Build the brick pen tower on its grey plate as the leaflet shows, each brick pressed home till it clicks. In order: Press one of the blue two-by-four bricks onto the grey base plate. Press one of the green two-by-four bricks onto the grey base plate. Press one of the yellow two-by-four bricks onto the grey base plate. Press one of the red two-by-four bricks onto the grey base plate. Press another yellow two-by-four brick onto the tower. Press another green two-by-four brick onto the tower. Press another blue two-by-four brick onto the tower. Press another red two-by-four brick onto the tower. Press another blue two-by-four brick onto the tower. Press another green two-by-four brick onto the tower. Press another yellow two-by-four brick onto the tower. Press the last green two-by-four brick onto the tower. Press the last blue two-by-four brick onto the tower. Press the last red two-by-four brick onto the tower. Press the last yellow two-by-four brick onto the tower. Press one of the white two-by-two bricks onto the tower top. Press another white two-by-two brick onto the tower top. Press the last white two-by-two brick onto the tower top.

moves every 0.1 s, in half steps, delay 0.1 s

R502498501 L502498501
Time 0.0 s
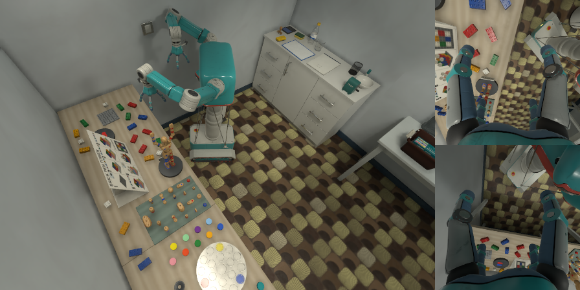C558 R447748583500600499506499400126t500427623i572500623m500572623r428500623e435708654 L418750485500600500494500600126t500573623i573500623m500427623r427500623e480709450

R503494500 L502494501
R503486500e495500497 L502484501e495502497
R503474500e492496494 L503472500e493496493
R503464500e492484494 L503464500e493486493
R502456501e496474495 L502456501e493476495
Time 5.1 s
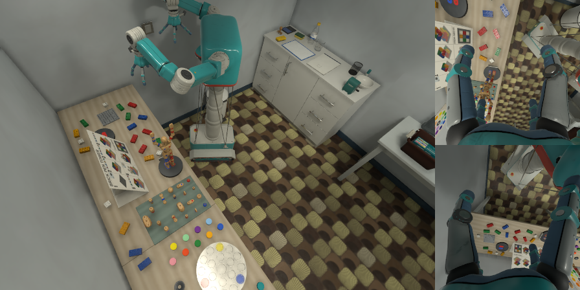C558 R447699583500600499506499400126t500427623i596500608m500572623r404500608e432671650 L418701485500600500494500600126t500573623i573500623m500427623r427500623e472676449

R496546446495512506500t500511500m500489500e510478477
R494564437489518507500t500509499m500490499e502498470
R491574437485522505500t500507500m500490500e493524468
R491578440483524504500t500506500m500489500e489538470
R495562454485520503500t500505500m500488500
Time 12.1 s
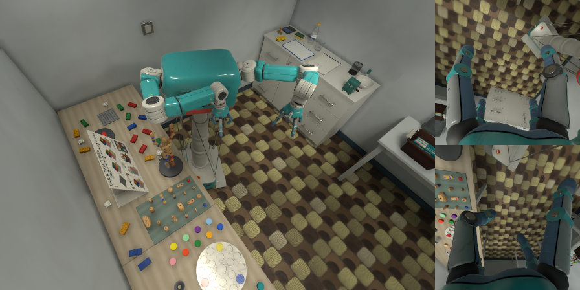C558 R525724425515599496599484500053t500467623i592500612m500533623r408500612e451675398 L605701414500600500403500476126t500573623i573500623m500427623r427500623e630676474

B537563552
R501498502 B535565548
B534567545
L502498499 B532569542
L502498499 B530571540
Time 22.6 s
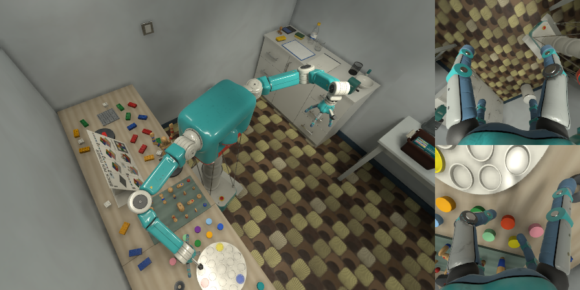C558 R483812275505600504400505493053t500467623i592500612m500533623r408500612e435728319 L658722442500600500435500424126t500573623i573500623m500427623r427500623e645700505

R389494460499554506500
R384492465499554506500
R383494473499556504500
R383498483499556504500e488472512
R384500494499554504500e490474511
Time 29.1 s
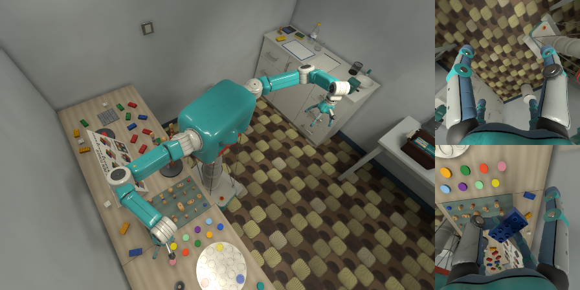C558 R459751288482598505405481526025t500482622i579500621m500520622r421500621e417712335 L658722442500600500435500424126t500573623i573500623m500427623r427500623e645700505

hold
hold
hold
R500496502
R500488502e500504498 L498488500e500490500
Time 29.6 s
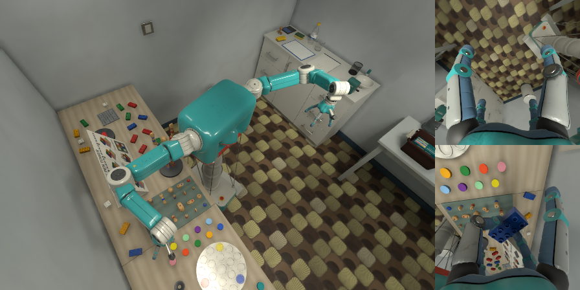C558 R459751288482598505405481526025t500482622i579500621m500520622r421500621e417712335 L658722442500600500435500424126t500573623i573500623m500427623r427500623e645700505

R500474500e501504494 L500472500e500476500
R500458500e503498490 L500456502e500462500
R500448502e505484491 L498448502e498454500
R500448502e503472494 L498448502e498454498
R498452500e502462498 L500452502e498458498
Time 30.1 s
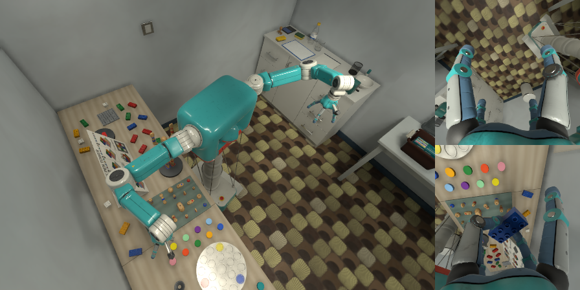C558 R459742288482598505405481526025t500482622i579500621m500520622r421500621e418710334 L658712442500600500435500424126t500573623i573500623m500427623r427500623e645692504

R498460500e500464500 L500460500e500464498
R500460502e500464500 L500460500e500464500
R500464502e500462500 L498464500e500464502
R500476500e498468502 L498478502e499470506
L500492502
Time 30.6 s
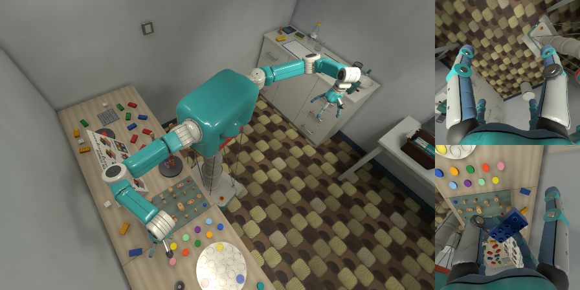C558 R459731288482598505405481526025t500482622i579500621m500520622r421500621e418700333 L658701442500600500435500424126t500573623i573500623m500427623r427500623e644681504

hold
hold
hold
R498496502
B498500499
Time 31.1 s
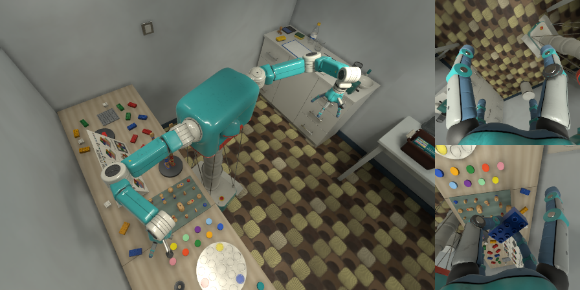C558 R460731288482598505405481526025t500482622i579500621m500520622r421500621e418699333 L658701442500600500435500424126t500573623i573500623m500427623r427500623e644679505

B493500496
B485500491
B476500484
B469500477
B461501471
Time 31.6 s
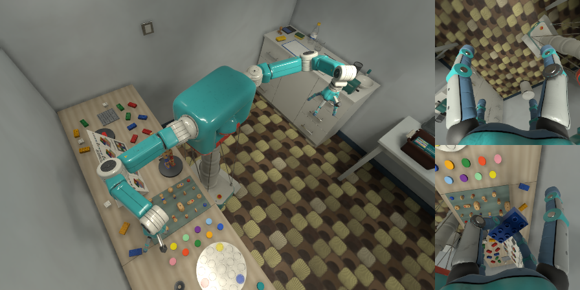C558 R452731294482598505406481527025t500482622i579500621m500520622r421500621e412699339 L652702445500600500434500425126t500573623i573500623m500427623r427500623e640679508

R496498503 L496496501 B454501465
B448500463
B443500459
L498498502 B438501452
B434501448
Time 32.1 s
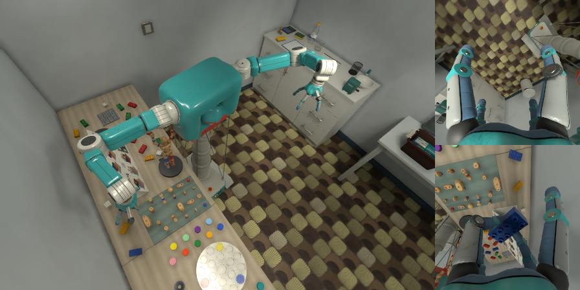C558 R419731320482598506408481535025t500482622i579500621m500520622r421500621e386699366 L632701453500600500427500431126t500573623i573500623m500427623r427500623e626679516

B431501448
B430501446
L500498500 B429502444
R498496502 B430502445
B431502445
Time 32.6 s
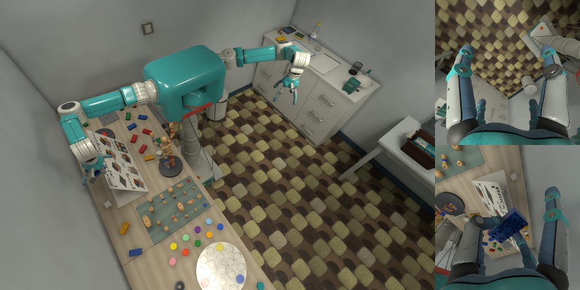C558 R376731361484598509414481547025t500482622i579500621m500520622r421500621e350699410 L605701464500600500419500442126t500573623i573500623m500427623r427500623e608679527

B434501448
B437501449
B441502451
R502498500 B448501454
B454501459
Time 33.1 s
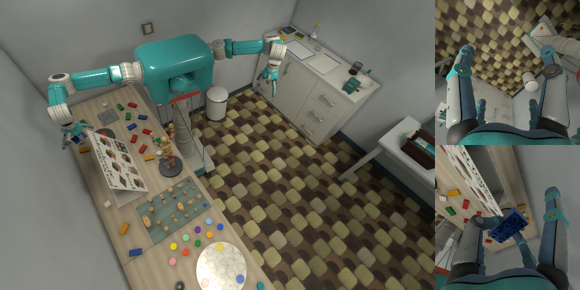C558 R341731404485598510421482558025t500482622i579500621m500520622r421500621e321699456 L581701476500600500412500453126t500573623i573500623m500427623r427500623e593679538

B460502462
B467502467
L502498501 B475501473
B483501478
R503498495 B491501484
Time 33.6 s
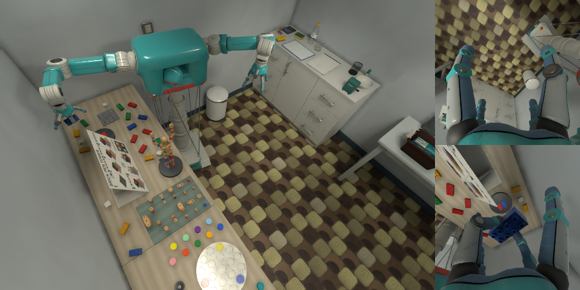C558 R324731429486598512425482564025t500482622i579500621m500520622r421500621e307699485 L569701483500600500409500460126t500573623i573500623m500427623r427500623e584679545

R503498495 L502500499 B498501485
B503501476
R500498500 L499498498 B505500461
B506499449
R496500501 B507498441
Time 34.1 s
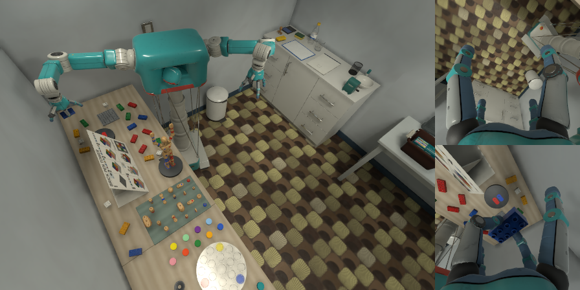C558 R314731441487598513432481571025t500482622i579500621m500520622r421500621e302699498 L563701470500600500405500469126t500573623i573500623m500427623r427500623e584680534

B507497441
B507495448
B505494460
B503493477
R503496501
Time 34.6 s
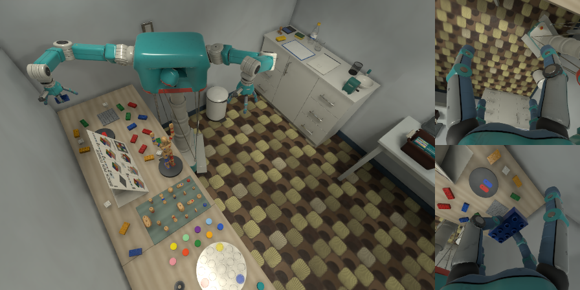C558 R298732465490598516447481583025t500482622i579500621m500520622r421500621e298699526 L549702445500600500401500488126t500573623i573500623m500427623r427500623e581679502

L503496508
hold
R500498500
hold
hold
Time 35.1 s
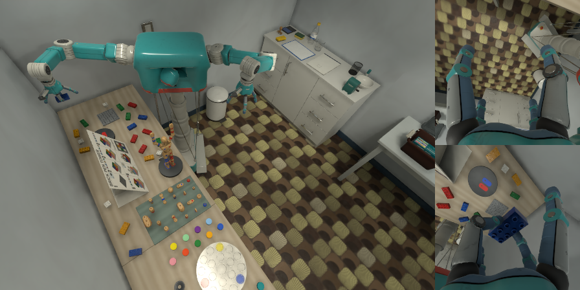C558 R298731466490598516448481583025t500482622i579500621m500520622r421500621e298699527 L548701445500600500401500489126t500573623i573500623m500427623r427500623e581679501

hold
hold
hold
hold
R501522523494484495500e499520534 B500500500
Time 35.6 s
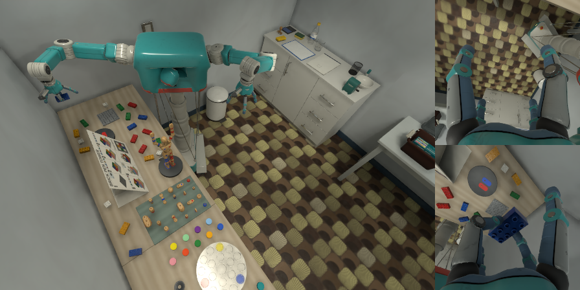C558 R298731466490598516448481583025t500482622i579500621m500520622r421500621e298699528 L548701445500600500401500489126t500573623i573500623m500427623r427500623e581679500

R502548549488468486500e499538576
R500568578484460484500e509554605
R501582582484456484500
R503596568489464488500
R505608553493478490500
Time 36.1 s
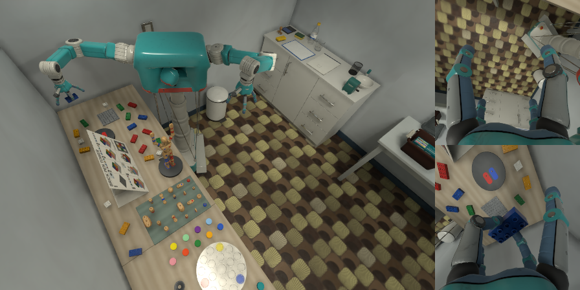C558 R299749482498600502423497564025t500482622i579500621m500520622r421500621e301710549 L548701445500600500401500489126t500573623i573500623m500427623r427500623e581680500

R507610539495490493500 L501498502
R512606528497500495500e529556536
R518600522499508496500e529558524
R523596518501512497500e528550522
R526594521499514498500
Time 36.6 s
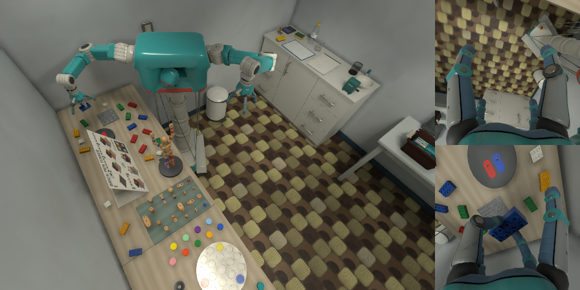C558 R302778491504600500421503562025t500482622i579500621m500520622r421500621e309727562 L548701445500600500401500489126t500573623i573500623m500427623r427500623e581679500

R531590524499516498500
R535586529500516500500
R536582534501516502500
R537580540502516503500
R538574541503516505500
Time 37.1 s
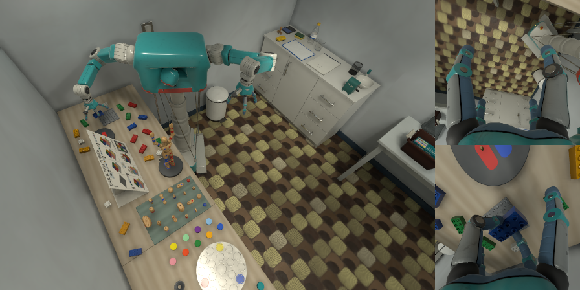C558 R311803498504600499431503572025t500482622i579500621m500520622r421500621e318739569 L548701445500600500401500489126t500573623i573500623m500427623r427500623e581679500

R532558539502512506500
R522538528501508504500
R511520516
hold
hold
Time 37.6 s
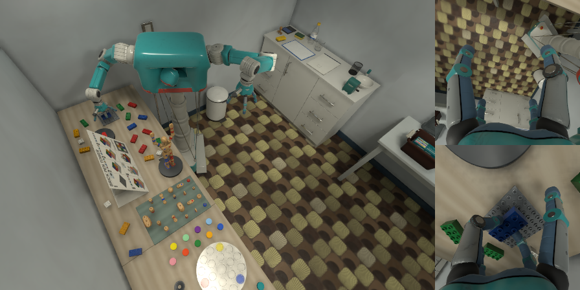C558 R317815506500600501437499578025t500482622i579500621m500520622r421500621e327745575 L548701445500600500401500489126t500573623i573500623m500427623r427500623e581679500

hold
hold
hold
hold
R497518495502500499500
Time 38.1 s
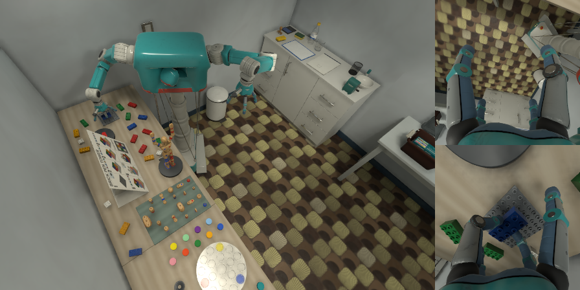C558 R317815506500600501437499578025t500482622i579500621m500520622r421500621e327744575 L548701445500600500401500489126t500573623i573500623m500427623r427500623e581679500

R495534489502500496500
R496530491
R499520498
R501512502
R501508502
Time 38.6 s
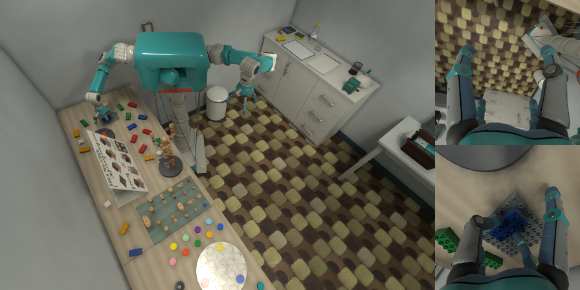C558 R316822504502600502437500578025t500482622i579500621m500520622r421500621e328748572 L548701445500600500401500489126t500573623i573500623m500427623r427500623e581679500

hold
hold
R498502501 L497498499
hold
hold
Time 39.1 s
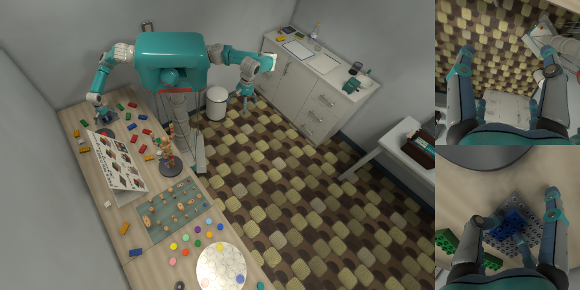C558 R316823504502600502437500578025t500482622i579500621m500520622r421500621e328748572 L548702445500600500401500489126t500573623i573500623m500427623r427500623e581679500

hold
R498510501
R498518501
R498522501
R498526501502502499500
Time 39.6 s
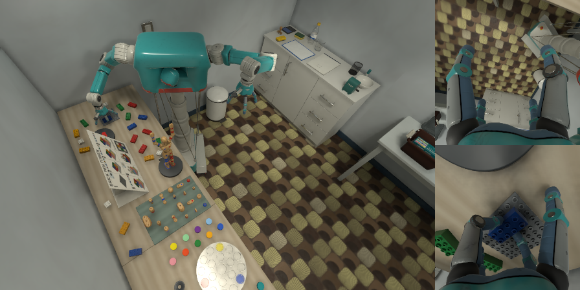C558 R316824504501600501437500578025t500482622i579500621m500520622r421500621e328749572 L549702445500600500401500489126t500573623i573500623m500427623r427500623e581679500

R499522503
hold
hold
R498512501t500512494m500480491e496500498
R498506501t500500501m500499500
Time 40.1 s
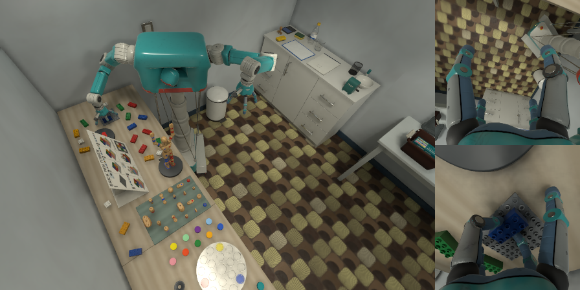C558 R316824504502600502438500578025t500482621i579500621m500520621r421500621e328749571 L549702445500600500401500489126t500573623i573500623m500427623r427500623e581679500

R498500501t500499500m500501500
R498494501t500498500m500502500
R500482500t500497499m500503500
R503472501t500491500i505500497m500508500r495500497
R501468502t500488501i510500494m500510501r490500494
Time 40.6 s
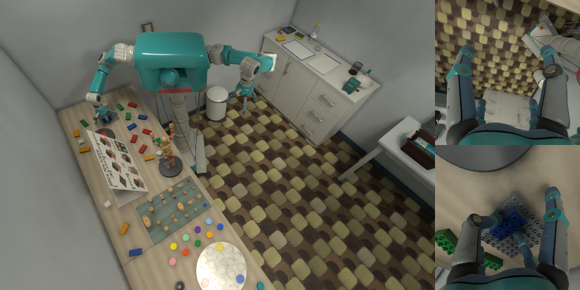C558 R316822504502600502438500578032t500478622i579500621m500524622r421500621e327748572 L548701445500600500401500489126t500573623i573500623m500427623r427500623e581680500

R502466499i513500491m500508501r487500491
R518448487500494500500i512500491r488500491
R541434474500486500500i509500493r491500493
R568450461502474499500
R590478450502466499500i503500497r497500497
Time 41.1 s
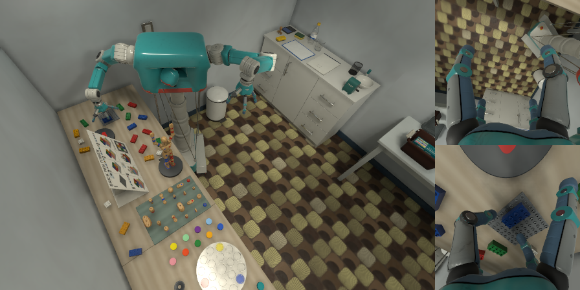C558 R323809500502600502432499573052t500467623i594500610m500532623r406500610e324745572 L548701445500600500401500489126t500573623i573500623m500427623r427500623e581680500

R601494445499462498500e483530434
R603498446499458498500m500501500e489536425
R602498451499456498500i502500498r498500498e498542419
R604500453498456497500i502500498r498500498e505544416
R597500457498458497500i502500498r498500498
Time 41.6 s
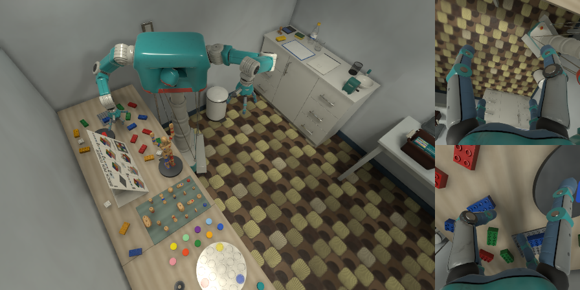C558 R350808486502600503409500542052t500467623i593500612m500533623r407500612e321753554 L548702445500600500401500489126t500573623i573500623m500427623r427500623e581679500

R590498462498460497500
R595498461499458498500i502500498r498500498
R603498458499456498500i504500496r496500496
R607498455498456497500i505500496r495500496
R609496457496456498500
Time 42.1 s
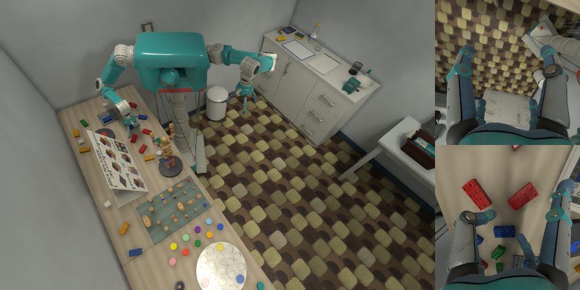C558 R377809474502600502400502503053t500467623i591500613m500533623r409500613e327765529 L548701445500600500401500489126t500573623i573500623m500427623r427500623e581679500

R611494460497456499500e555520394
R611496464498458501500e554506385
R611504464498460501500e566506399
R607512468497464499500e578508422
R585516478497472499500
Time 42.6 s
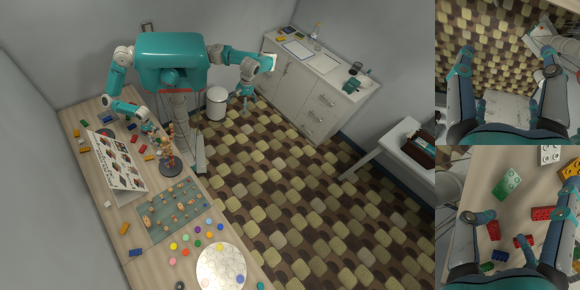C558 R408809463501600501407501463053t500467623i596500609m500533623r404500609e344770501 L548702445500600500401500489126t500573623i573500623m500427623r427500623e581680500

R556520486498482501500
R527514493498490501500
R509504499
hold
R498498501
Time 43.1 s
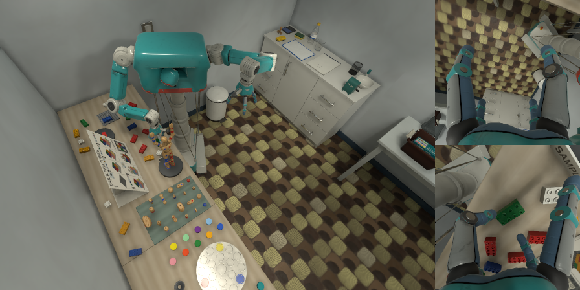C558 R418813460500600500412500452053t500467623i596500609m500533623r404500609e355771493 L548701445500600500401500489126t500573623i573500623m500427623r427500623e581680500

hold
hold
hold
R499524496t500504500m500496500
R502550492500502500500
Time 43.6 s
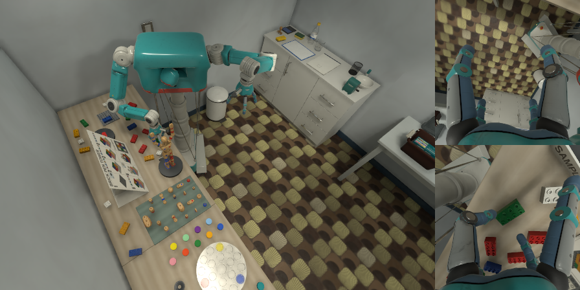C558 R418814460500600500412500452053t500467623i596500609m500533623r404500609e355771493 L548701445500600500401500489126t500573623i573500623m500427623r427500623e581680500

R501554494t500504500m500496500
R500542500t500504500m500496500
R499524503t500504500m500496500
R501508502t500504500m500496500
Rt500504500m500496500
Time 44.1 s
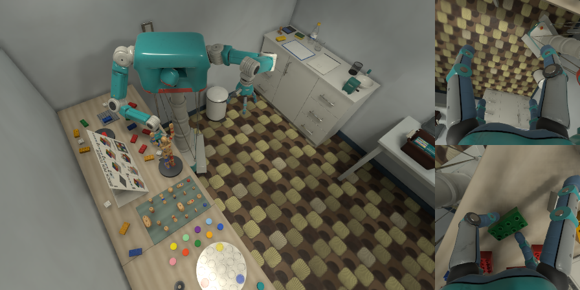C558 R418825459500600500412500453040t500474623i596500609m500527623r404500609e356773495 L548701445500600500401500489126t500573623i573500623m500427623r427500623e581680500

Rt500504500m500496500
Rt500504500m500496500
Rt500504500m500496500
Rt500504500m500496500
Rt500501500m500499500
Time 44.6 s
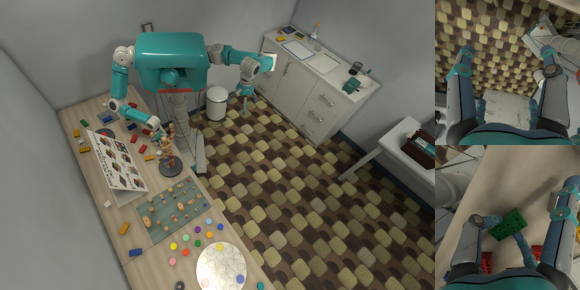C558 R418825459500600500412500453030t500479623i596500609m500523623r404500609e356773495 L548701445500600500401500489126t500573623i573500623m500427623r427500623e581680500

R498498501t500509496i499500501m500486494r501500501
Rt500518490i497500503m500473484r503500503
R499484503t500525484i494500505m500465475r506500505
R501458502i493500505m500467477r507500505
R482440505499496498500i494500504m500467478r506500504e476488490
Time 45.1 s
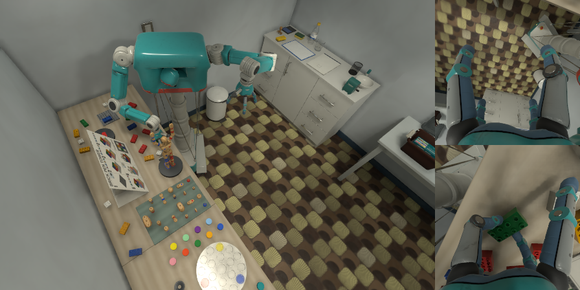C558 R418823459500600500412500453025t500481622i592500612m500520622r408500612e356773495 L548702445500600500401500489126t500573623i573500623m500427623r427500623e581680500

R448434519496492498500i495500504r505500504e440480505
R415448532496488498500i494500504r506500504
R395474541496488498500
R387492544499490498500
R384496543i496500502r504500502
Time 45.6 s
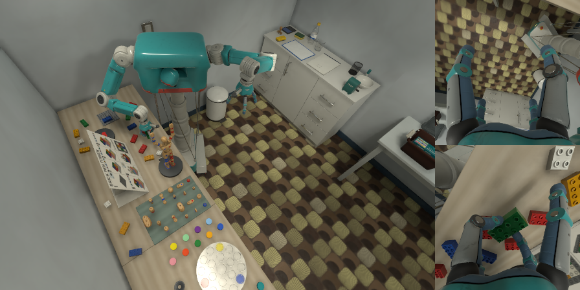C558 R399811466502600497416500446025t500482622i584500618m500520622r416500618e338767501 L548701445500600500401500489126t500573623i573500623m500427623r427500623e581680500

R383498545i496500502r504500502e399430575
R385498545502502499500i495500502r505500502
R384498546503506498500
R385496548503508498500i496500502r504500502
R388496548502506499500
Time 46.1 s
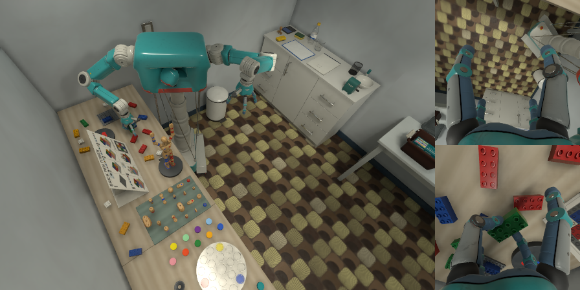C558 R367811478503600498415502447025t500482622i578500621m500520622r422500621e312747522 L548702445500600500401500489126t500573623i573500623m500427623r427500623e581679500

R386498550503504501500
R385500552
R387500554501498502500e473376528
R388502556501492502500
R390504556501486502500
